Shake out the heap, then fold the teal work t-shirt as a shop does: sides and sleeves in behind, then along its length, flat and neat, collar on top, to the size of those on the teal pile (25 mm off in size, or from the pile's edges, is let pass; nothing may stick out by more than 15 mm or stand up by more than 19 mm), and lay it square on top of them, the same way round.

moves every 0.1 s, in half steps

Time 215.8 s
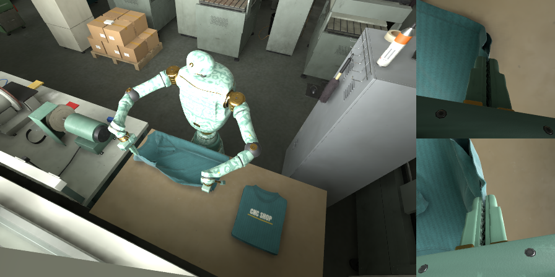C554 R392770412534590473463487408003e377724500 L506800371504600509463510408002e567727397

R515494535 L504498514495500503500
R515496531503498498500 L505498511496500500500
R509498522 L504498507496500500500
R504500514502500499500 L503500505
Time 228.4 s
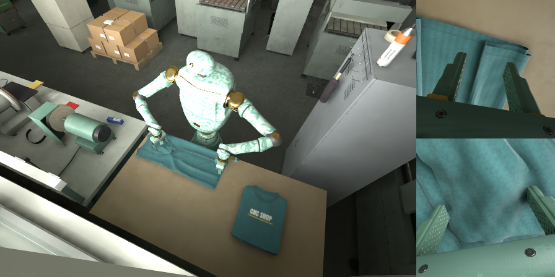C554 R416818462504600503427505432093e378748522 L525793398497600492463492408045e598720412

R505500504500500500506
R503498505
R503498505
hold
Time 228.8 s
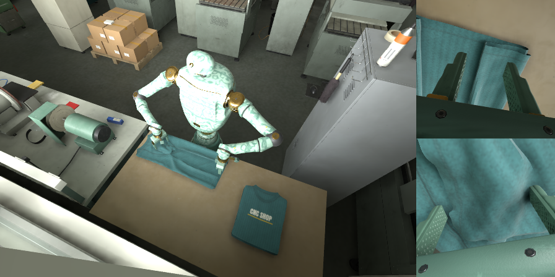C554 R416818462504600503427505432099e378748522 L525793398497600492463492408045e598720412

hold
R503492501
R501484502
R500470500
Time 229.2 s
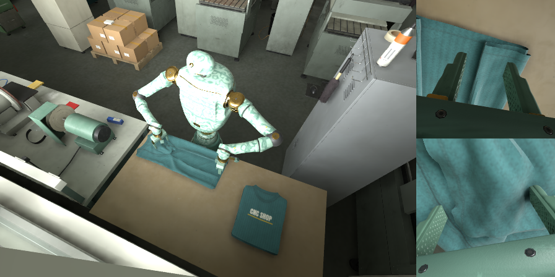C554 R416815463504600503427505432099e377748522 L525793398497600492463492408045e598720412

R500458500500500500493
R497452499498498501500
R493448500499496503487
R487448499499494503500
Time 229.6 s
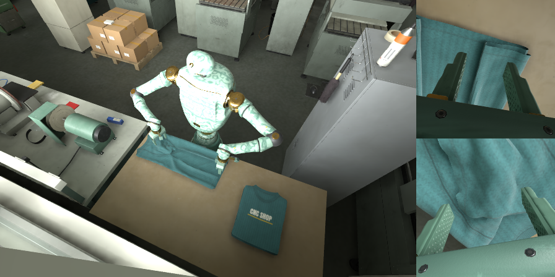C554 R415804462502600502429503430081e375742522 L525793398497600492463492408045e598720412

R479448497497492502492
R473454498497492502500
R471460499499494503497
R477472498499496503500
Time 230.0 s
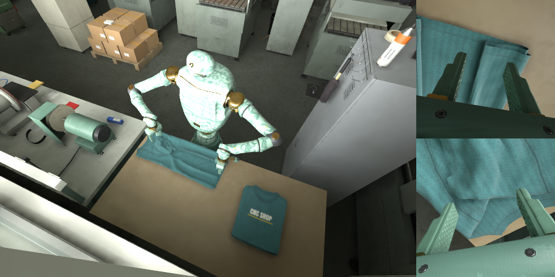C554 R409795462500600500432500426070e372736524 L525793398497600492463492408045e598720412

R487482499
R493492500500498500500
hold
R500500500
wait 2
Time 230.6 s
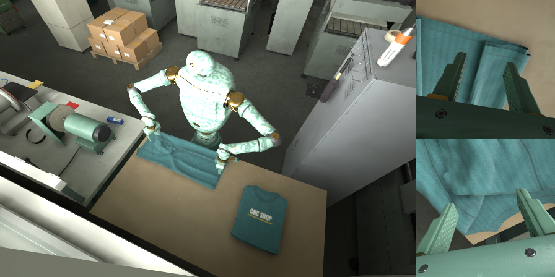C554 R408793461500600500433500425070e371735524 L525793398497600492463492408045e598720412

B499503498
B496509495
R503498501 B493515492
B491520488
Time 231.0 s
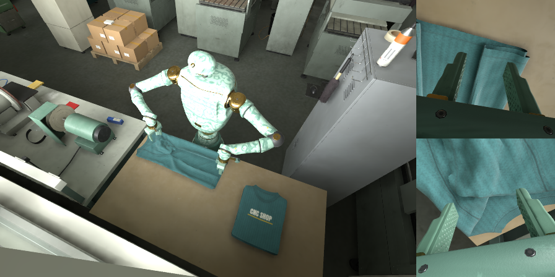C554 R411794462500600500432500426070e375735525 L528793397497600492461492408045e600720410

B489526485
B487531483
B485535480
B484539478
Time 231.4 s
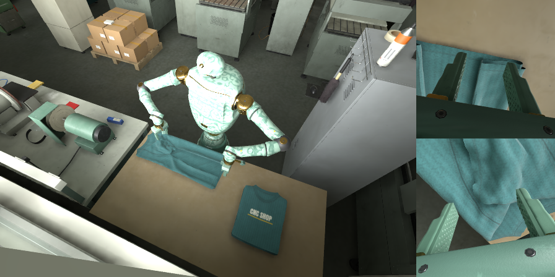C554 R423793465500600500429500430070e390735530 L535793394496600492457492410045e608720403

B482542476
B482543475
B482544474
B482544475
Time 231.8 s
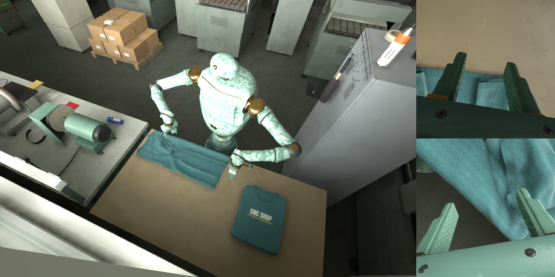C554 R439793468500600500423500436070e412735535 L546793388496600493450492414045e620720391

B482543476
B482541477
B484538478
B485535480
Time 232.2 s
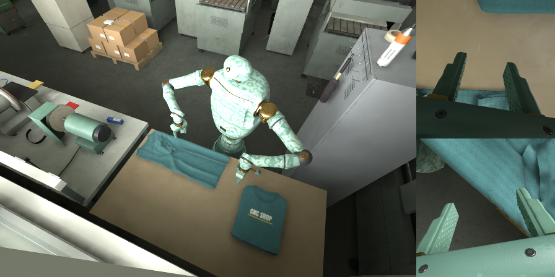C554 R454793469500600500420500441070e433735538 L556793383495600493445492417045e630720380

B486531482
B489526486
B492520489
B494514492
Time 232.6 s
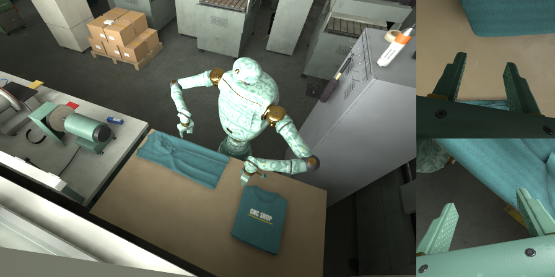C554 R466793469500600500416500445070e446735539 L563793377495600493440491420045e636720372

B496509495
hold
hold
hold
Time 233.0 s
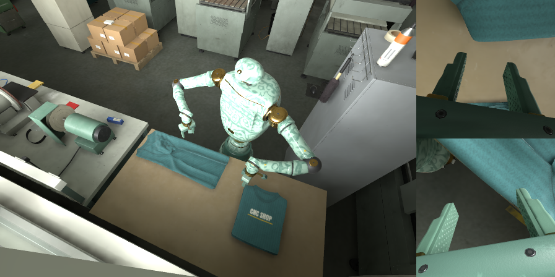C554 R468793469500600500416500446070e449735539 L564793377495600493440492421045e637720371

R504498496500502500500 L496498502500502500500
R514496491500506500500 L493498502500508500500
R523494481500510500500 L486498503500514500500
R531490472500514500497 L478496507500518500500
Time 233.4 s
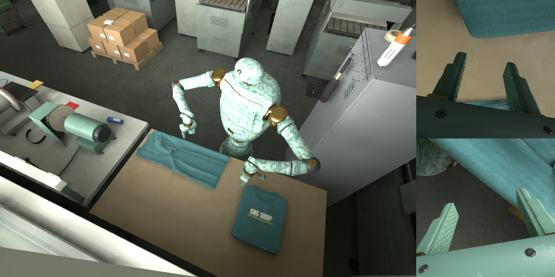C554 R471793467500600500414500450070e449735536 L562793377494600494435492424045e636721370

R541488464500516500500 L471496508500524500500
R549488461500518500500 L468494509500528500500
R551488462500520500500 L465494509500528500500
R551488462500520500497 L465494509500528500500
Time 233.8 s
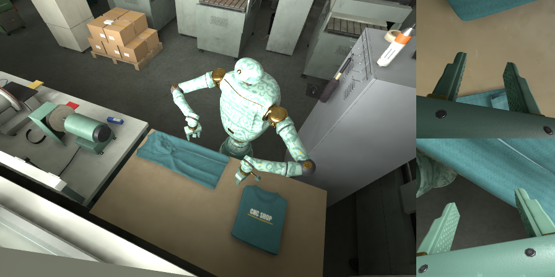C554 R480790459500600500408500462067e449734524 L555792379493600495422492438045e629723368

R551490462499520499500 L466496510500528500500
R551490465499520499500 L466496510501528501500
R552490466500520500500 L466494510501528501500
R552492466500520500497 L468494509500528500503
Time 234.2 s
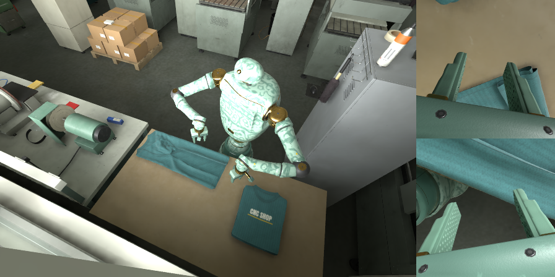C554 R492788451500600500403500477064e450733511 L548791381492600497410492457045e623724366

R555494469499520499500e519500444 L468494509500528500500
R557494471499520499500e520502445 L466494510500528500500
R555496475500520500500e523498445 L466494510500528500500
R557498476499520501496 L465494509499528501500
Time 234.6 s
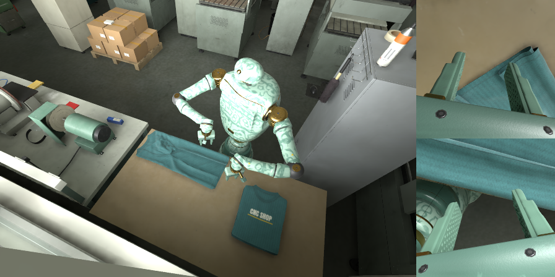C554 R502787445500600500400500490061e455732498 L542790383492600498404492475048e615726365

R557498476500522503500 L466494510499528501500
R557500476500522503500 L466496510500528500500
R556500478500520503500 L468494509501528501500
R557498479499520504497 L468494509501528501500
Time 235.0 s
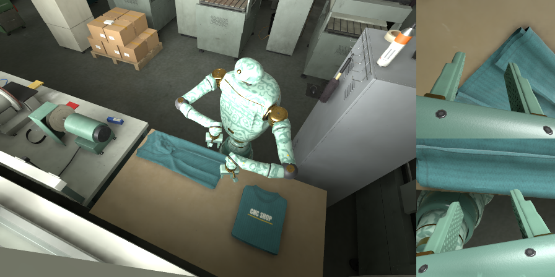C554 R516787439497600501400497509057e462730485 L533789384492600500400492499048e608727365

R557498479499520504500 L468494509500528500500
R558498478500520503500e544494448 L466494510500528500500
R559498480500522503500e547494451 L466496510500528500500
R559498480500522503496e549490452 L469496510500526500503
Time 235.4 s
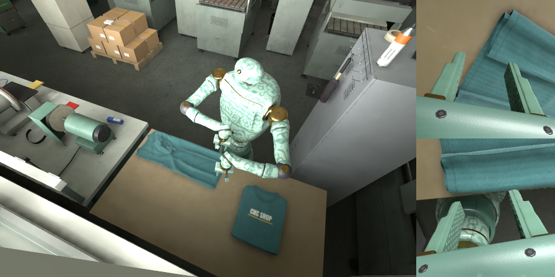C554 R529787435494600502403494525054e472727473 L526788386492600502402492520048e601728365

R553498483500518503500e546490458 L472494510499524501500
R545500487500514503500e541492467 L475494507499522501500
R531498490500510503500e527494479 L482496505501516501500
R518498495500506500500 L489498503501508501500
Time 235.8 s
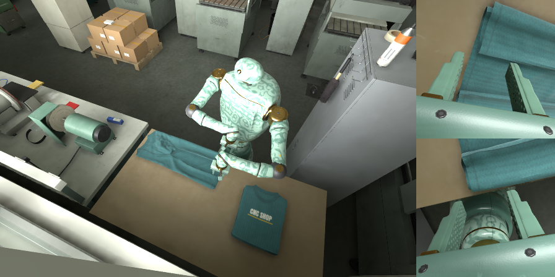C554 R539787431492600503407491536050e480725466 L520787388492600503407491536051e595729366

L496498502500504500500
L499498501
hold
hold
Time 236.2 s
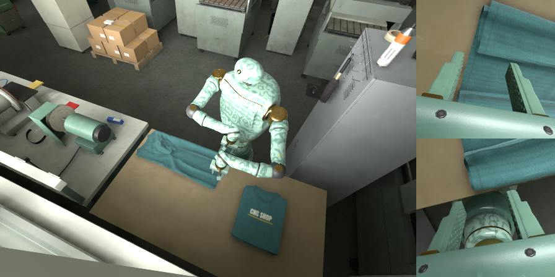C554 R539787431492600503407492537050e481725466 L520787388492600503408491538051e595729366

R501500501
R501510501e501466487 L500512500e499508499
R501528501e505444477 L500528500e497526494
R499542499e505470477 L500542500e498542493
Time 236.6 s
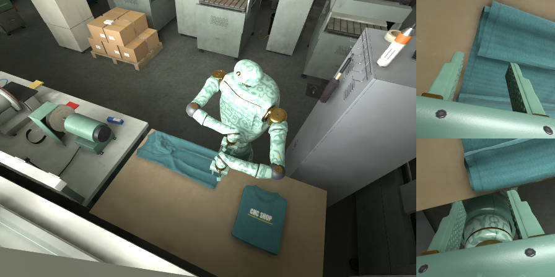C554 R540792431492600503407492537050e481719463 L520792388492600503408492537051e594731365

R497550497503500497500e499518486 L500546500e498548493
R499548499e494544492 L500542500e497544492
R500538500503502497500e491544492 L500530500e498536490
R500520500e494526495 Le498520493
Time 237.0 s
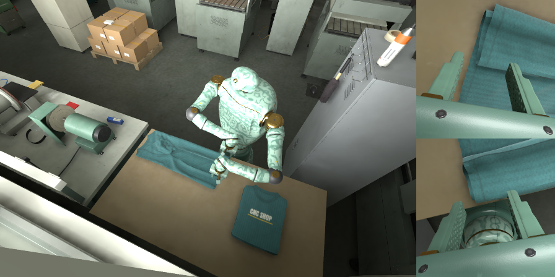C554 R539802431494600506407493537050e481726460 L520800388492600503408492537051e594741363

R500504500500500500500 L501500501
hold
hold
hold
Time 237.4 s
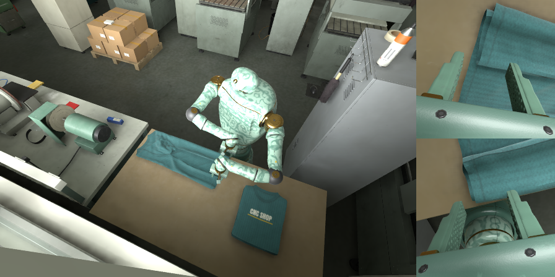C554 R539801431494600505407493537050e480727460 L520800388492600503408491537051e594741363

R500504497 L499504499
R503506497499500501497 L497508500500500500497
R503514494500500503500 L494516497
R502522491500500503500 L493524493500500503500
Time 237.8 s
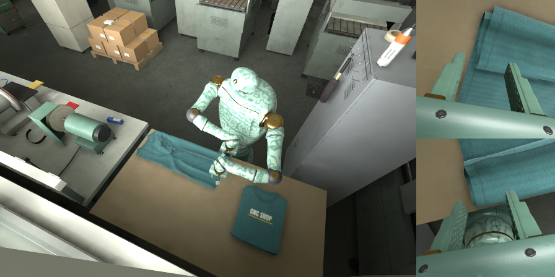C554 R540804430493600505407491537047e482728460 L519803387492600504408491537048e593743364

R504528490499500504500 L493530493
R504530490499500504500 L493534493500498503500
R504532493499500504500 L496536496
R503532497499500504497 L497536497500500503500
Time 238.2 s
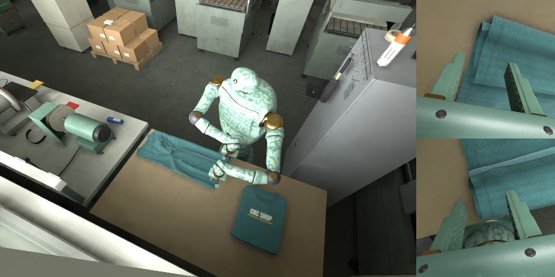C554 R540811428490599505408488537047e485732458 L517810386490599504408489537048e593747365

R500532500 L499536499
R500532500 L500536500
R500532500 L501532501
R501528501 L501528501
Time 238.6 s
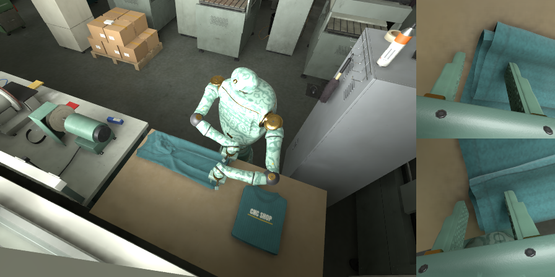C554 R540818428489599505408488537044e487737458 L517818386490599504408489537048e593751366

R501518501 L500518500
R501510501 L500512500
R500504500
hold
hold
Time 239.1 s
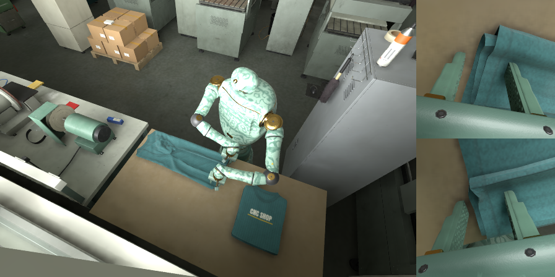C554 R540820428489599504408488537044e487739458 L517820386489599504408489537048e593753367

R497502500500500503495 L499504501501500501493
R496502502502500504490 L499504501502500504487
R496502502503500506500e506508500 L496504502502500507500
R493502502503500506493e506514500 L494504503502500507494
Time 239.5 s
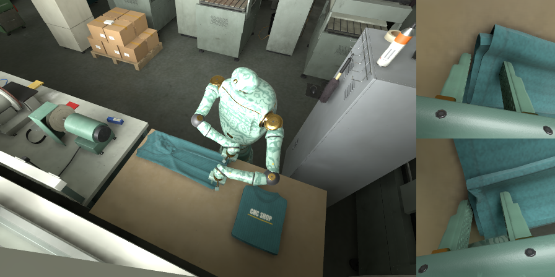C554 R540820428487599505408486537034e488739458 L517820386487599505408486537036e594753367

R493502502503500508500e507512498 L493504502503500508500
R494502503503500508495 L493504502503500508493
R493502502505500510500e514510497 L492504503505500510500
R493502502506500514494e520512496 L493504502505500513494
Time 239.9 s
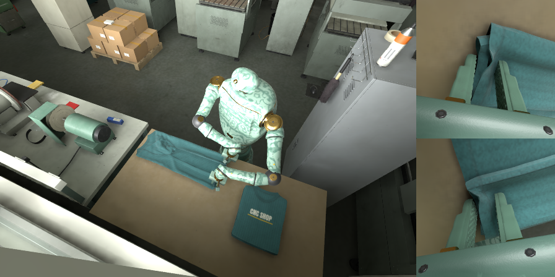C554 R540820428482598507409481536023e490741457 L516820386483598507409482537024e597754367

R492502503508500518500e528512493 L492504503506500517500
R494502503508500518494e531514493 L493504502507500520493
R493504505506500514500e522516496 L493506502506500517500
R492504503503500508496e510516501 L493506502505500513496
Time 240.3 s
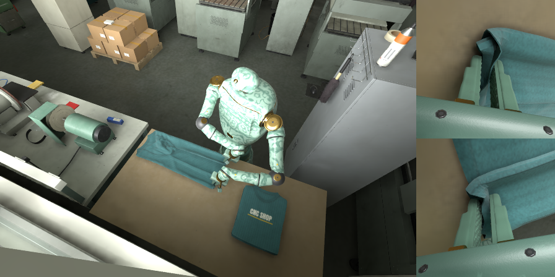C554 R539820428471595512412469535012e496744456 L516819387472595511411470536012e602755367

R492506503e502516504 L490508502
R493504502501500501495e497516506 L490508502
R492504503e495516506 L489508503
R492504503e493514507 L487508505
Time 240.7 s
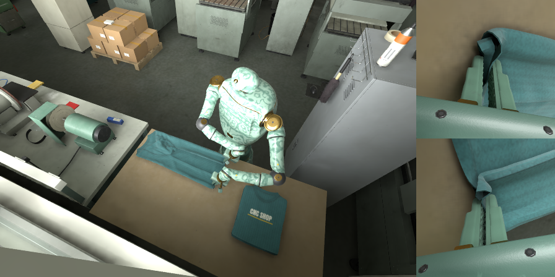C554 R538820429468594513413466535003e495747457 L515819387469594512412467535008e603755368

Re495510506
L489508503500500503495
L492508503
hold
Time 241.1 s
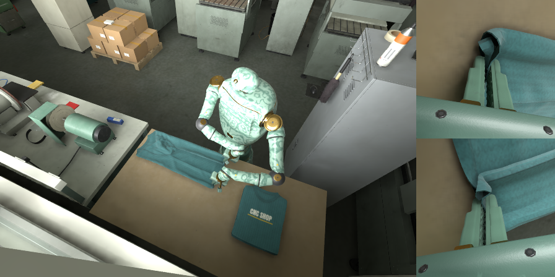C554 R537820429468594513413465535003e495748458 L514820387469594512413467535005e602755368

hold
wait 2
R496498502 L492502503
R494492503500500500500 L492494503
R494480503500500503500 L492482503502500504500
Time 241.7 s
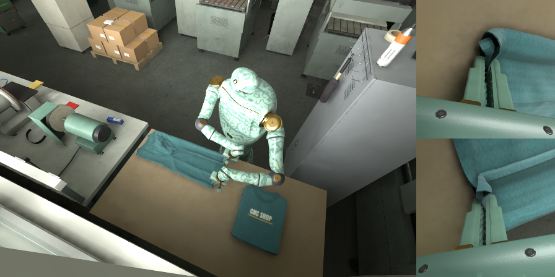C554 R537819429468594513413465535003e494747458 L513819387469594513413466535005e602756368

R493470505502500504500 L490470505503500506500
R493464505502500504500 L492464503502500504500
R490462505503500506500 L490462505502500504500
R490464505503500506500 L490464505502500504500
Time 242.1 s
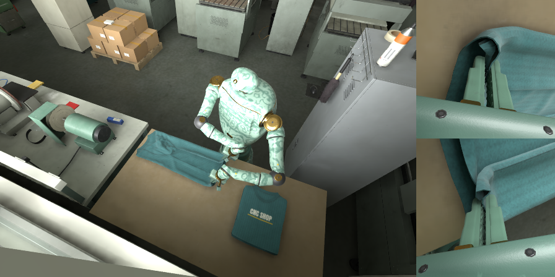C554 R535813430465593513414463535003e493740456 L512813388465593514414463535005e602753367

R493468505502500504500 L493468505502500504500
R494476503502500504500 L494474503502500504500
R496484502 L496484502
L499492501
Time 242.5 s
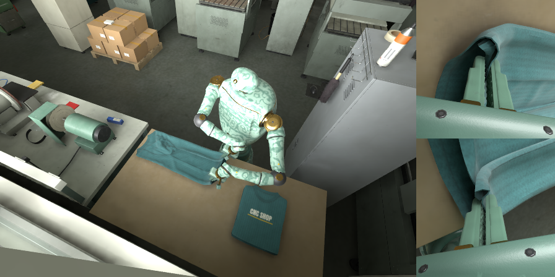C554 R534807431462592515415460534003e493735455 L510807389463591515415460534005e602751366

hold
R500500503
hold
hold
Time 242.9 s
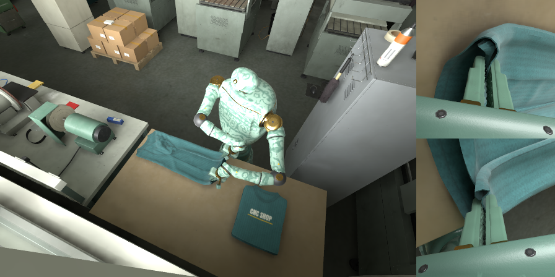C554 R534806431462591515415460534003e493734455 L510806389463591515415460534005e602751366

R503504500 L501504501
R504508498e504516501 L503510500
R507516498500500497500 L507518498500500497500
R510524498498500496500 L510524495498500496500
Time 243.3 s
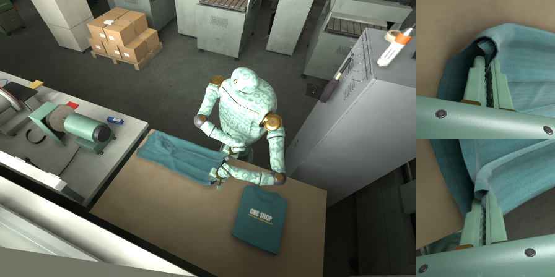C554 R534808430463592515415460534003e493737456 L511809389463592515415460534005e603752366

R511528497497500494500 L511526494497500494500
R513528495497500494500 L513526495497500494500
R510526495498500496500 L513526495498500496500
R510526498498500496500 L511526497498500496500
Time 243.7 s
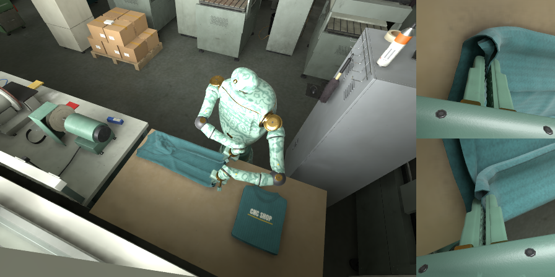C554 R537814429467593514414464535003e495743456 L513814387467593514414464535005e603754367

R507520498 L508520497
R506510500498500496510 L504512498498500496510
R507502498497500492507 L504504498497500492505
R504498498494500489506 L504498498495500490511
